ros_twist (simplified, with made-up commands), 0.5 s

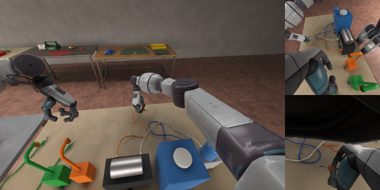R 680 -73 896, -20 -34 -92, -85 53 -1, 1, tips 24 42 133, 28 71 135, 9 56 78. L 448 337 1145, -40 32 -86, -14 90 41, 10, tips 24 -37 133, 26 -80 135, 9 -54 93. Base. Camera 126 -9 1548, 75 -9 -65, -11 -99 0

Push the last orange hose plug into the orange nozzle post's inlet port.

right_twist: {linear: {x: -0.088, y: 0.228, z: 0.007}, angular: {x: -0.01, y: 0.01, z: -0.63}}
right_gripper: {position: 0.000}
right_thumb: {thumb_x: 0.000, thumb_y: 0.000, thumb_z: 0.000}
right_index: {index_x: 0.000, index_y: 0.000, index_z: 0.000}
right_middle: {middle_x: 0.000, middle_y: 0.000, middle_z: 0.000}
left_twist: {linear: {x: 0.000, y: 0.000, z: 0.000}, angular: {x: 0.00, y: 0.00, z: 0.00}}
left_gripper: {position: 0.010}
left_thumb: {thumb_x: 0.000, thumb_y: 0.000, thumb_z: 0.000}
left_index: {index_x: 0.000, index_y: 0.000, index_z: 0.000}
left_middle: {middle_x: 0.000, middle_y: 0.000, middle_z: 0.000}
cmd_vel: {linear: {x: 0.000, y: 0.000}, angular: {z: 0.000}}
